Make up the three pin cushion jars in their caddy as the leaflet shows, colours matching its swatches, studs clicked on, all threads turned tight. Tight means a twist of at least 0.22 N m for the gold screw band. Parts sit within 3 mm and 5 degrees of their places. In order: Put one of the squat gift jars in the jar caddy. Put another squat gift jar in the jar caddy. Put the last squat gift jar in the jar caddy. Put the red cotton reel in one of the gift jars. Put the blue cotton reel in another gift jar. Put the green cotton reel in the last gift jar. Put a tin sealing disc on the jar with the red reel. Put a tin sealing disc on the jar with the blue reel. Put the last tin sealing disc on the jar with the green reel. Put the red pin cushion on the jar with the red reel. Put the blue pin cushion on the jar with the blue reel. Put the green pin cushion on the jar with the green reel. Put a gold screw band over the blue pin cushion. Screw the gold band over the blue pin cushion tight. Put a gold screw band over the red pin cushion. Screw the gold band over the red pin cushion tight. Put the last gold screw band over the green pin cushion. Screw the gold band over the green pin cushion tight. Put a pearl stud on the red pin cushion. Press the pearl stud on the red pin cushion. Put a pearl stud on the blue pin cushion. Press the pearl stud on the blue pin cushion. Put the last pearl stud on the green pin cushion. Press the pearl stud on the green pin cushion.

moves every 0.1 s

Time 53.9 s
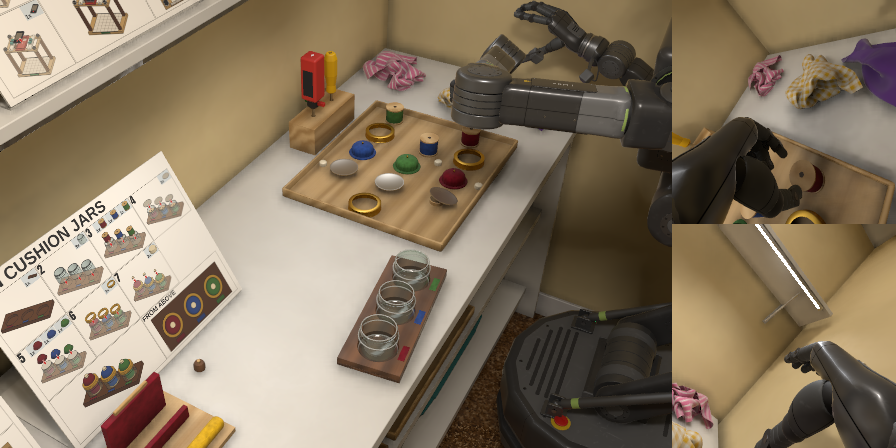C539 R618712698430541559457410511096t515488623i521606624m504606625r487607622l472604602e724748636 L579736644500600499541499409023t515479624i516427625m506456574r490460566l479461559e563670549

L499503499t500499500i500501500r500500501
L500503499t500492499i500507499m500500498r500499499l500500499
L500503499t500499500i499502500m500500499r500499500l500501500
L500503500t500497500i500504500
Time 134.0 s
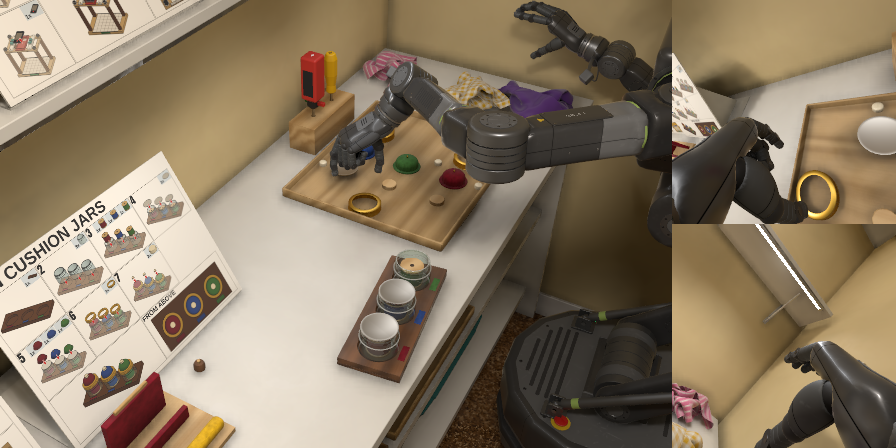C539 R618712698430541559457410511096t515488623i521606624m504606625r487607622l472604602e724748636 L510731586500600500599500514050t515498624i515409625m506457574r490460566l479461560e564672516

L489498555500497500500
L490500554500497500500
L491504550500497500500
L493508542
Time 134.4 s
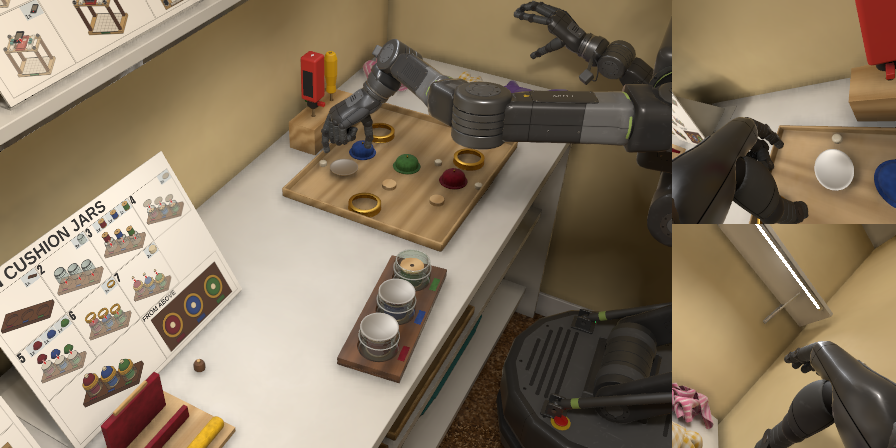C539 R618712698430541559457411511096t515488623i521606624m504606625r487607622l472604602e724747636 L506732608501600499598499518050t515498624i515409625m506457574r490460566l479461560e562673540

L495511527501499501500
L497512513
L499508503
hold
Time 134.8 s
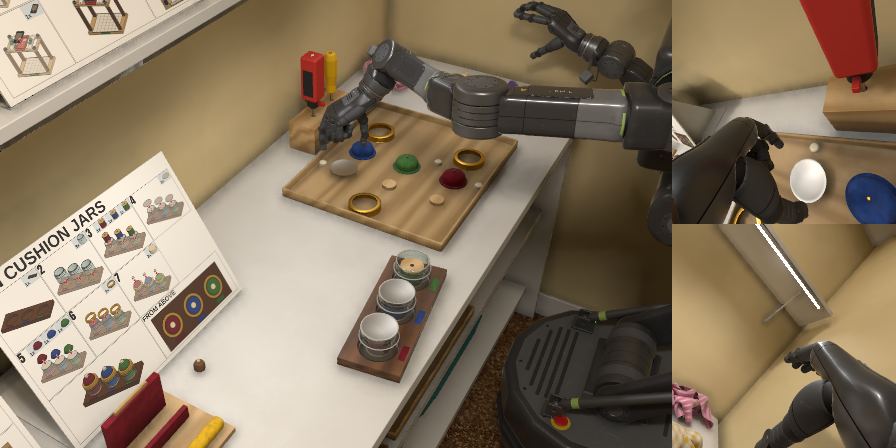C539 R618712698430541559457410511096t515488623i521606624m504606625r487607622l472604602e724747636 L504737616500600500598500519050t515498624i515409625m506457574r490460566l479461560e563676550

hold
hold
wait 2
L500499498
L501499497
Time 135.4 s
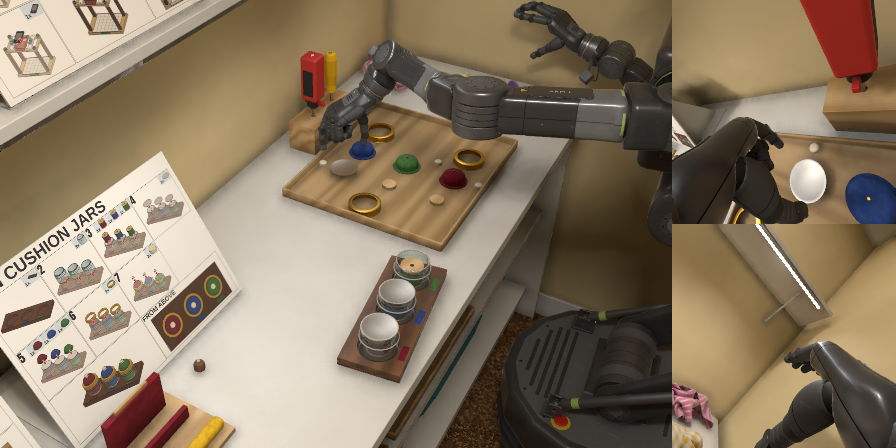C539 R618712698430541559457410511096t515488623i521606624m504606625r487607622l472604602e724747636 L504737616500600500598500519050t515498624i515409625m506457574r490460566l479461560e563676549

hold
hold
hold
L500507500
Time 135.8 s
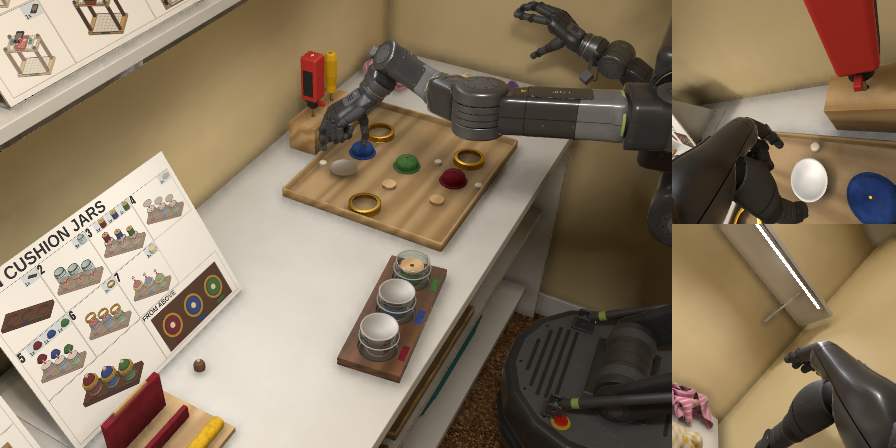C539 R618712698430541559457410511096t515488623i521606624m504606625r487607622l472604602e724747636 L504737615500600500598500519050t515498624i515409625m506457574r490460566l479461560e563676549

L500516500499500501500
L501524500
L501526500500500502500
L501522500
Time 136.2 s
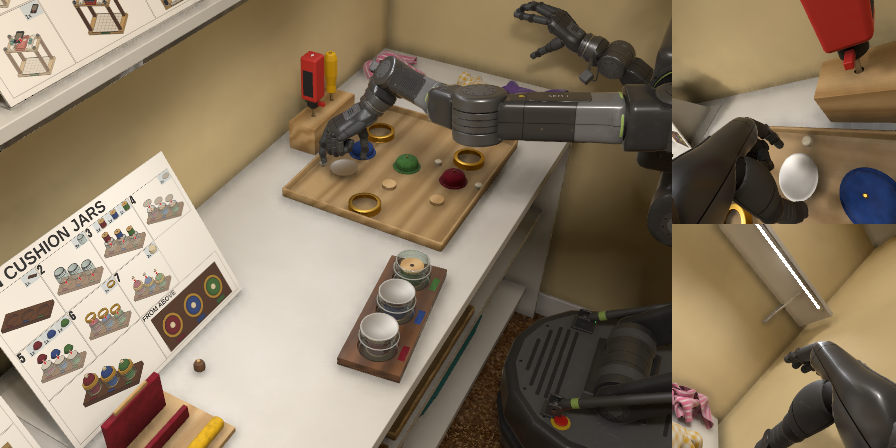C539 R618712698430541559457411511096t515488623i521606624m504606625r487607622l472604602e724747636 L504747615498600499598502519050t515498624i515409625m506457574r490460566l479461560e564680550

L501517499
L500510499
L500507499
hold
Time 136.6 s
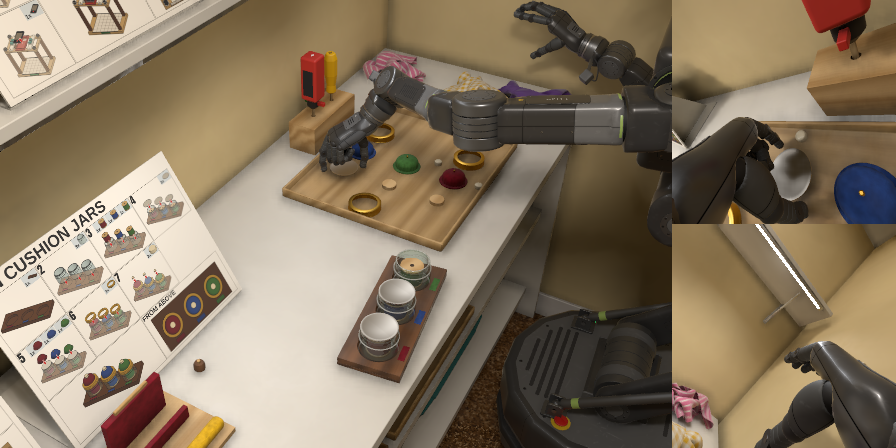C539 R618712698430541559457410511096t515488623i521606624m504606625r487607622l472604602e724747636 L504751615498600499598502519050t515498624i515409625m506457574r490460566l479461560e564683551

hold
hold
Lt500494500i500506500
hold
Lt500494500i500506500
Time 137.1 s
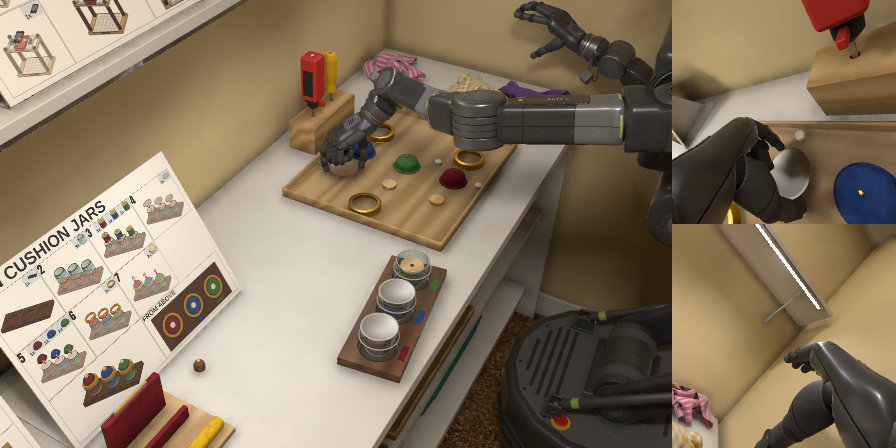C539 R618712698430541559457410511096t515488623i521606624m504606625r487607622l472604602e724747636 L504751615498600499598502519043t515493624i515414625m506457574r490460566l479461560e564683551

Lt500496500i500504500
Lt500496500i500504500m500500498r500500498l500499498
Lt500496500i500504500m500500497r500500497l500500498
Lm500500497l500500497
Lt500496500i500504500m500500497r500499498l500500498
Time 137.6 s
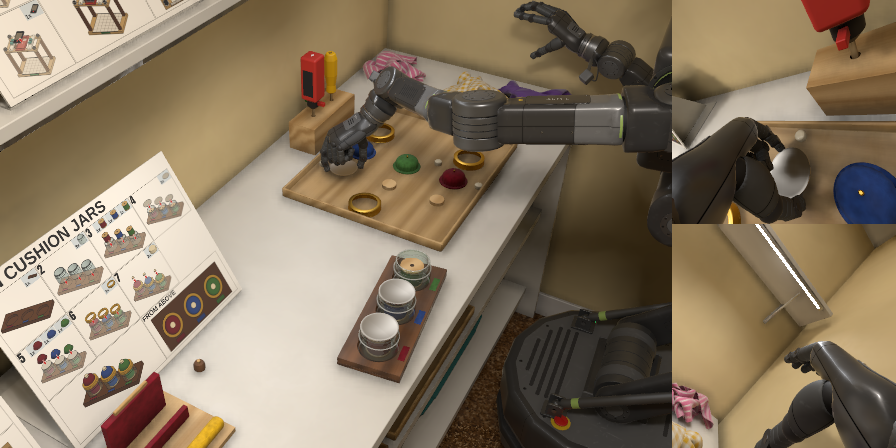C539 R618712698430541559457410511096t515488623i521606624m504606625r487607622l472604602e724747636 L504751615498600499598502519041t515491624i515415625m506457571r490460564l479461557e564683551

hold
Lr499499499l500499499
hold
L501495499
L501487499
L500475499
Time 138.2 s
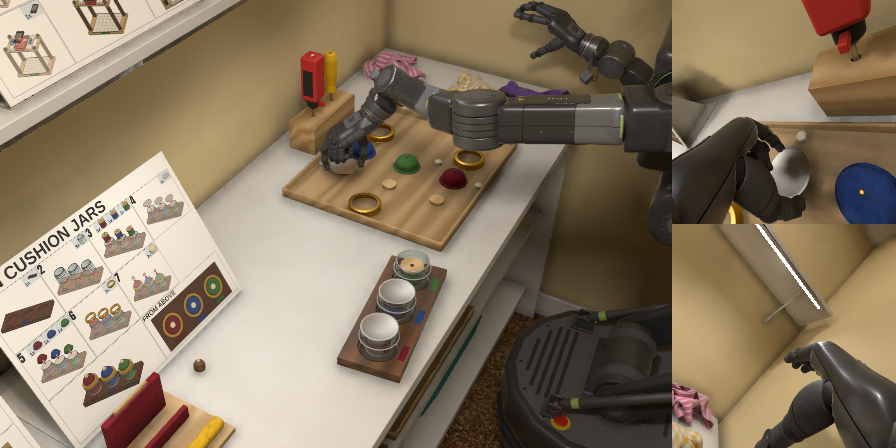C539 R618712698430541559457410511096t515488623i521606624m504606625r487607622l472604602e724747636 L505749615498600500598502519040t515491624i515416625m506457570r490459562l478460556e564682550

L500463498
L504457489
L509461475
L513473461
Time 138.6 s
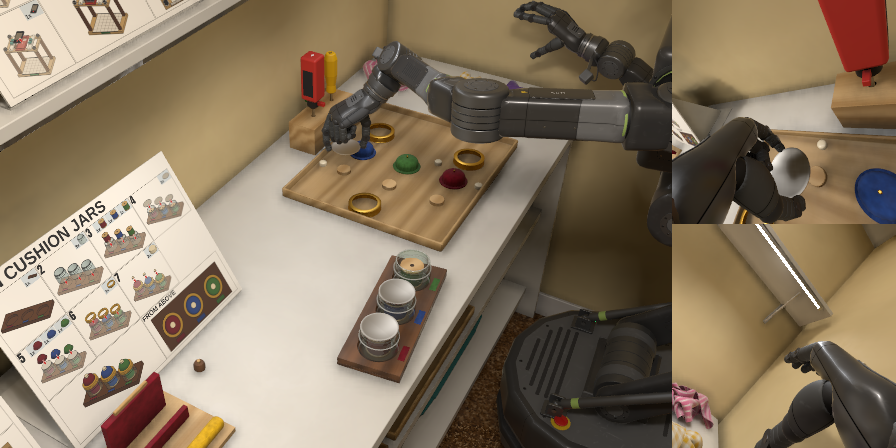C539 R618712698430541559457410511096t515488623i521606624m504606625r487607622l472604602e724747636 L506734611497600500598503519040t515491624i515416625m506457570r490459562l478460556e562674543

L516486452
L517494447
L517498447
L517498447
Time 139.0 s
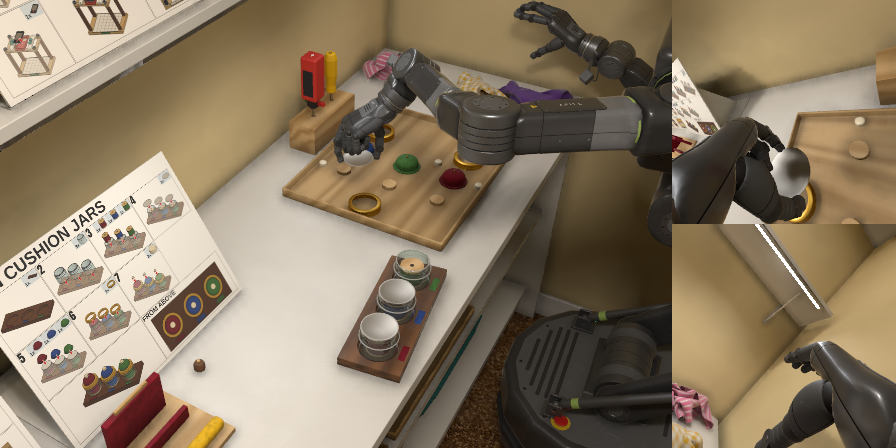C539 R618712698430541559457410511096t515488623i521606624m504606625r487607622l472604602e724747636 L513730590497600500598503519040t515491624i515416625m506457570r490459562l478460556e563670520

L518498448
L518498448
L518498448
L517498448
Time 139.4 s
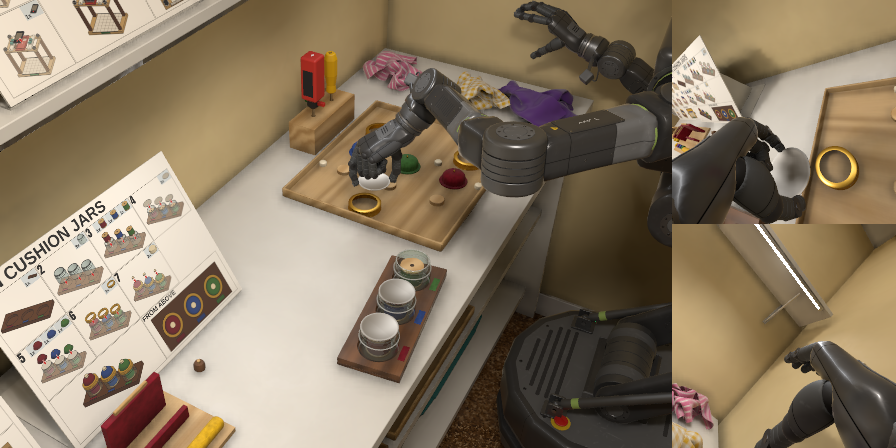C539 R618712698430541559457410511096t515488623i521606624m504606625r487607622l472604602e724747636 L520729569497600500598503519040t515491624i515416625m506457570r490459562l478460556e570670498

L517498448
L517498449
L518497449
L518497449
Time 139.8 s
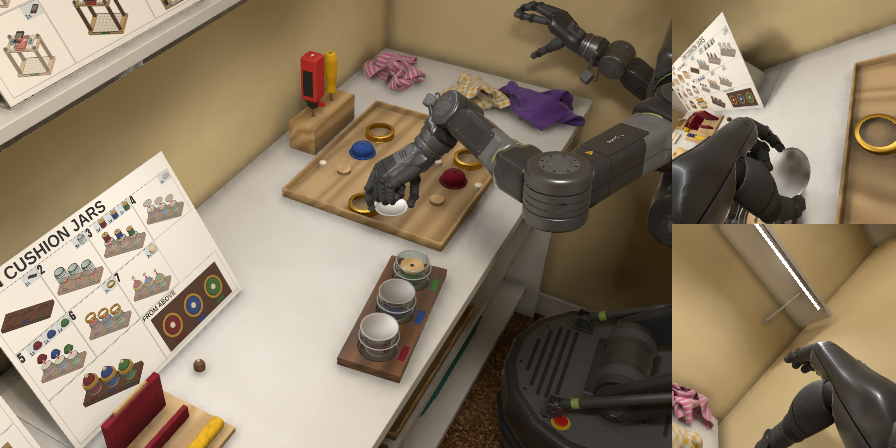C539 R618712698430541559457410511096t515488623i521606624m504606625r487607622l472604602e724747636 L528728547497600500598503519040t515491624i515416625m506457570r490459562l478460556e583671479

L517497449
L515498454
L512498463
L509499474
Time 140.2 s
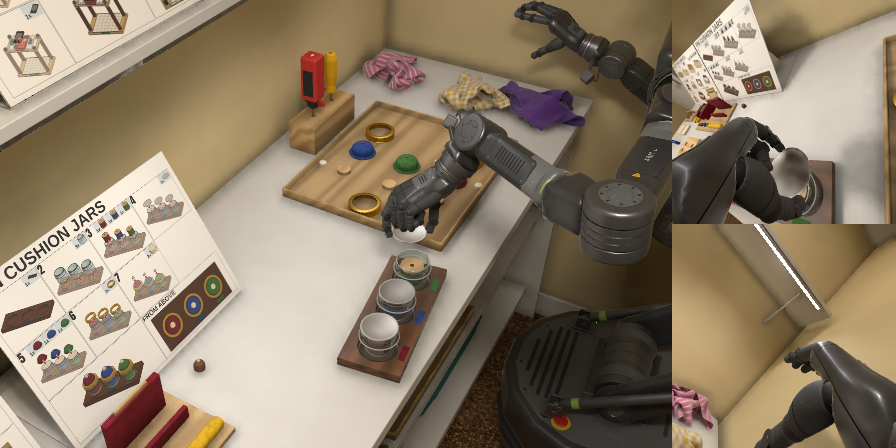C539 R618711698430541559457410511096t515488623i521606624m504606625r487607622l472604602e724747636 L534728529497600500598503519040t515491624i515416625m506457570r490459562l478460556e600672464

L506499483
L503499491
hold
hold
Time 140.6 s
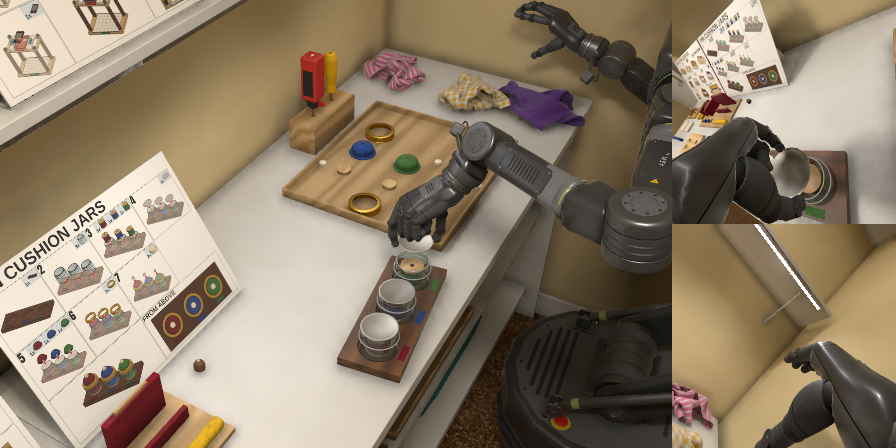C539 R618711698430541559457410511096t515488623i521606624m504606625r487607622l472604602e724747636 L536727522498600500598502519040t515491624i515416625m506457570r490459562l478460556e606672461

hold
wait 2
L499500502
L499500503
hold
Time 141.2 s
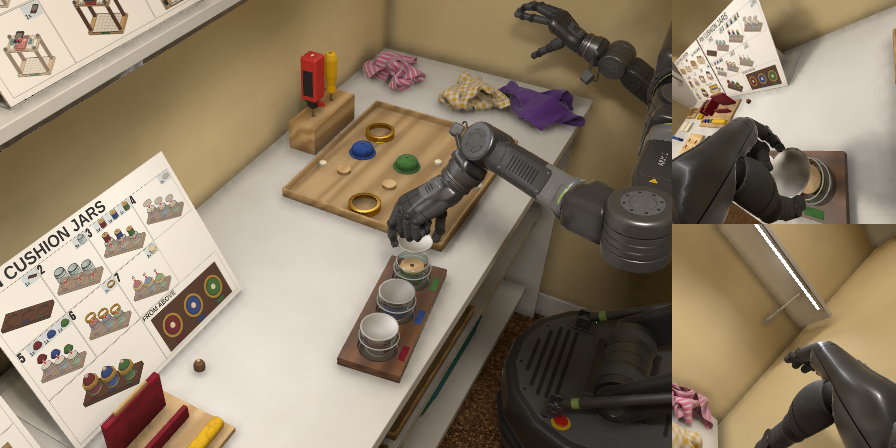C539 R618711698430541559457410511096t515488623i521606624m504606625r487607622l472604602e724747636 L536728522498600500598502519040t515491624i515416625m506457570r490459562l478460556e605672461

hold
hold
L499506501
L499514502
L499520502
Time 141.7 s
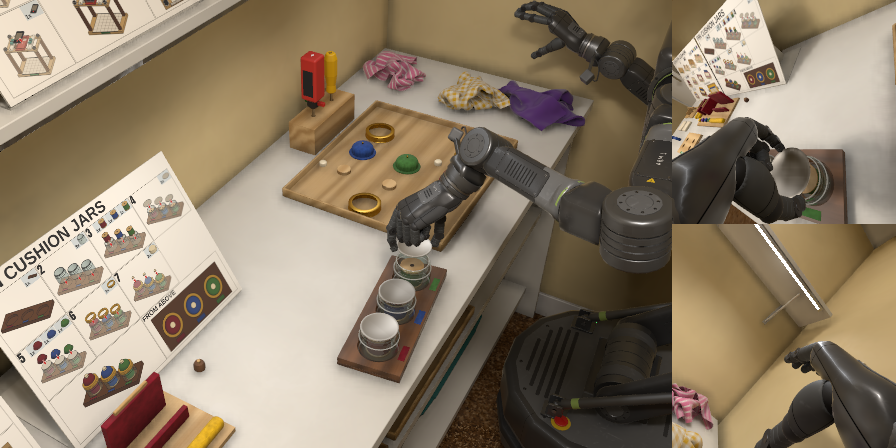C539 R618711698430541559457410511096t515488623i521606624m504606625r487607622l472604602e724747636 L536730522498600500598502519040t515491624i515416625m506457570r490459562l478460556e605673462

L499520501
L499517501
L500513502
L500508502
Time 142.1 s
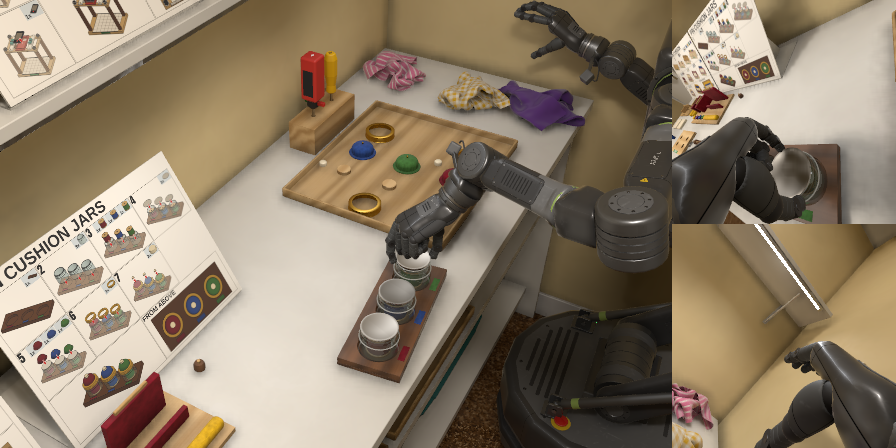C539 R618711698430541559457410511096t515488623i521606624m504606625r487607622l472604602e724747636 L536738523498600500598502519040t515491624i515416625m506457570r490459562l478460556e603673462

L500505501
hold
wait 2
L499498501
L499497501
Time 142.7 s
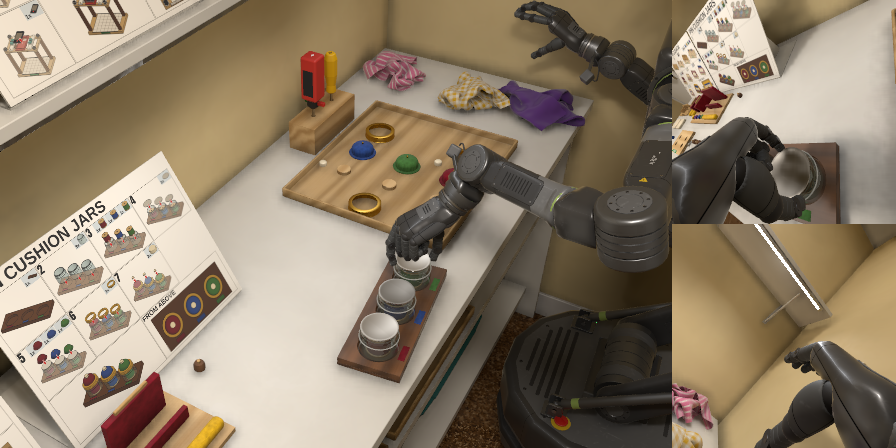C539 R618711698430541559457410511096t515488623i521606624m504606625r487607622l472604602e724747636 L536739523498600500598502519040t515491624i515416625m506457570r490459562l478460556e603673462

L499498500
L499499500
L499501500
L499502501
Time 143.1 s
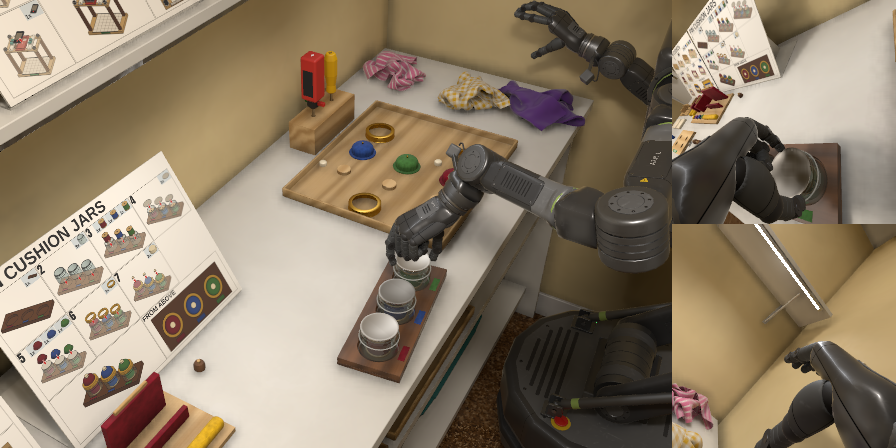C539 R618711698430541559457410511096t515488623i521606624m504606625r487607622l472604602e724747636 L536739522498600500598502519040t515491624i515416625m506457570r490459562l478460556e603673462

hold
Li501503500
hold
hold
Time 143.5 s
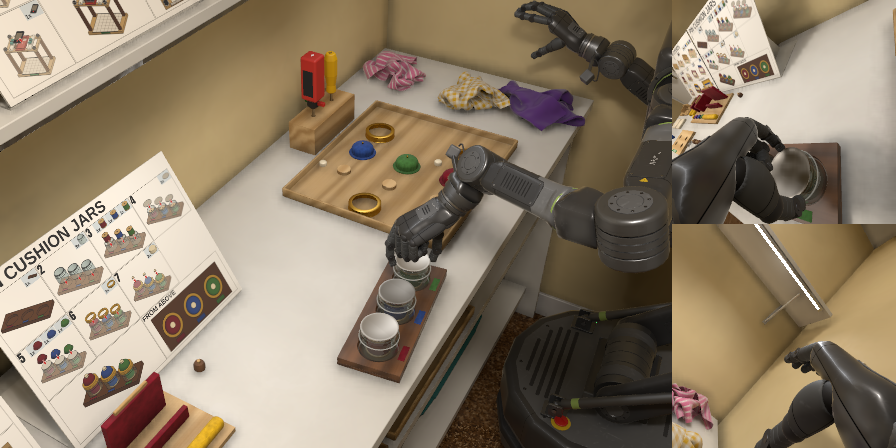C539 R618711698430541559457410511096t515488623i521606624m504606625r487607622l472604602e724747636 L535739522498600500598502519040t515491624i515416625m506457570r490459562l478460556e603673462

Lt500498500i500502500
L500500501t501500500i499500500
Lt500501500i500499500
Lt500502500i500498500
Lt500503500i500498500
Lt500503500i500497500
Lt500504500i500495500m500500502r500500502l500500501
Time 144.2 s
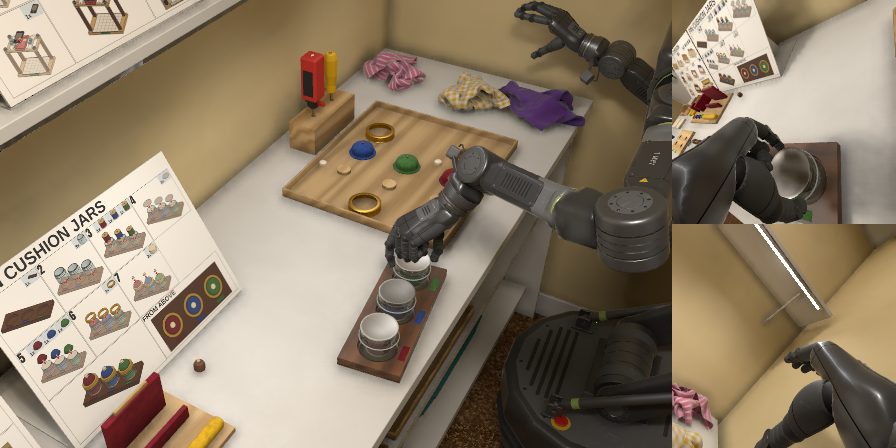C539 R618711698430541559457410511096t515488623i521606624m504606625r487607622l472604602e724747636 L536739522498600500598502519044t515494624i515413625m506457570r490459562l478460556e603673462

Lm500500503l500501502
Lm500500504r500501503l501501503
Lr500500502
L500494503r500500502
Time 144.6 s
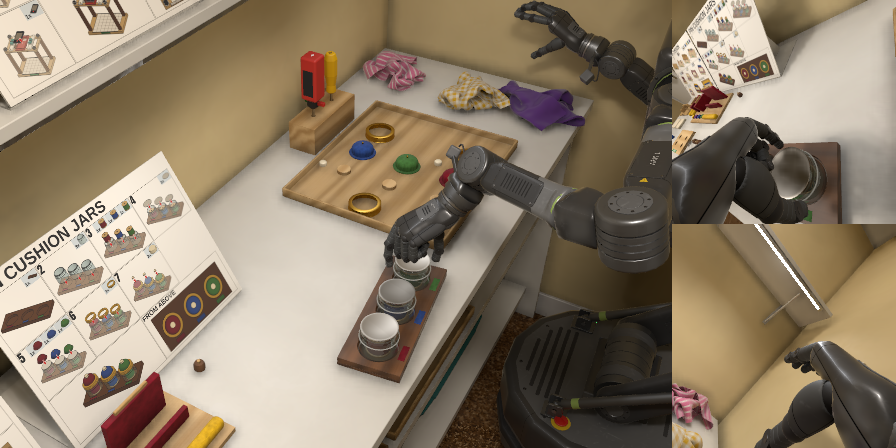C539 R618711698430541559457410511096t515488623i521606624m504606625r487607622l472604602e724747636 L536739522498600500598502519050t515497624i515409625m506457574r490460565l479461559e603673462

L501485505r500500501l500500501
L505480516t500497500i500503500
L510480532t500495501i500505501m500500499r500500498l500500499
L515485545499500500500t500498500i500503500m500500501r500501500l501500500
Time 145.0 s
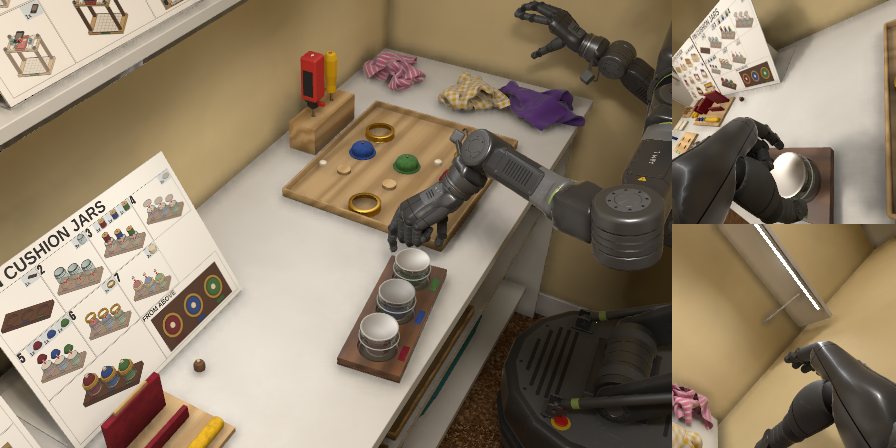C539 R618711698430541559457410511096t515488623i521606624m504606625r487607622l472604602e724747636 L538733528497600500598502519046t515495624i515412625m506457574r490459565l478461559e600673464

L517492550t500496500i500504500m500500499r500500499l501500499e463496527
L517499551t500500499i500500499m500500501r500500501l500500501e460495534
L517500551i500499500
L518500551500501499500t500501500
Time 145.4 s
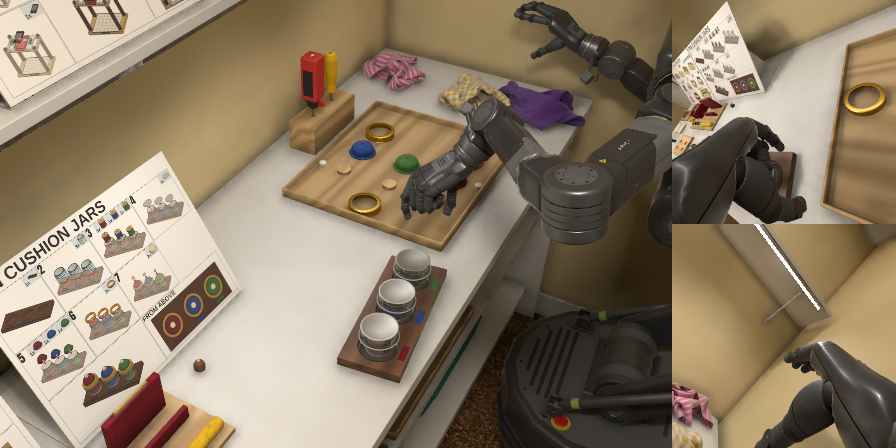C539 R618712698430541559457410511096t515488623i521606624m504606625r487607622l472604602e724748636 L545731549497600499598503519043t515493624i515413625m506457574r490460566l478461559e584671477

L518500552500503499500
L518500552500504499500
L518500552500504499500
L518499551500504499500e475498551
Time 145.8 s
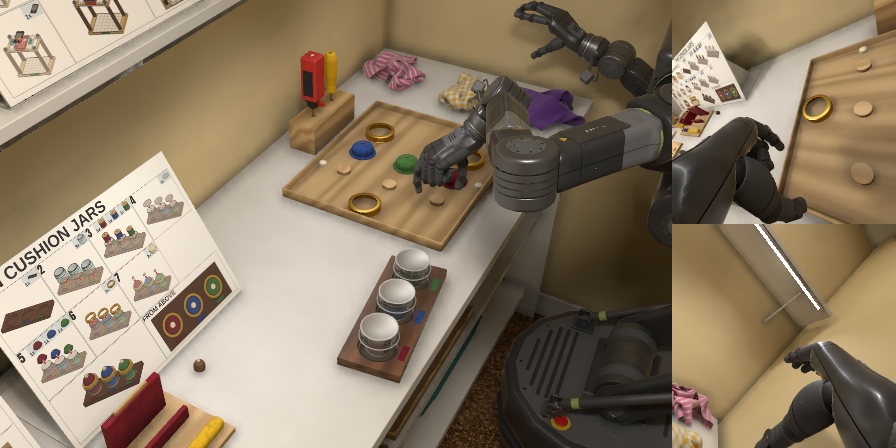C539 R618711698430541559457410511096t515488623i521606624m504606625r487607622l472604602e724748636 L552731570498600499599502515044t515493624i515413625m506457575r490460566l478461560e571672497

L518499551500504499500e479499555
L518500551500504499500e483499554
L517501550501504499500
L516502547501504499500
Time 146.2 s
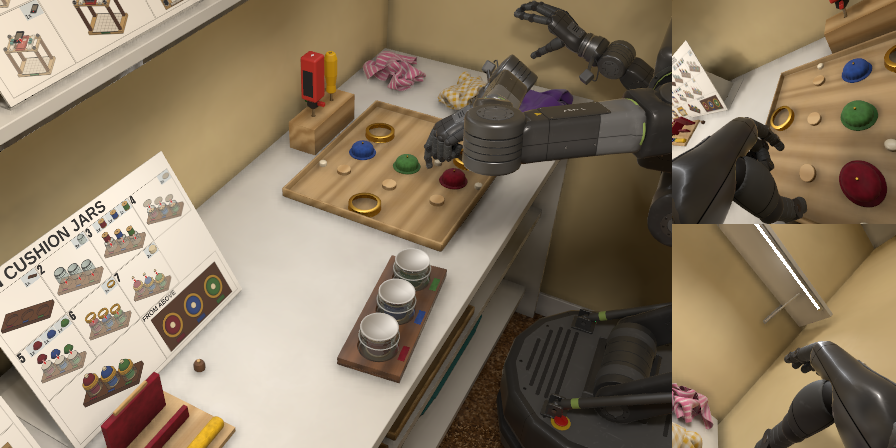C539 R618712698430541559457410511096t515488623i521606624m504606625r487607622l472604602e724747636 L559731589499600499600501510044t515493624i515413625m506457575r490460566l478461560e563671519

L516505543500503499500
L512509533500503500500
L507512520
L502511507
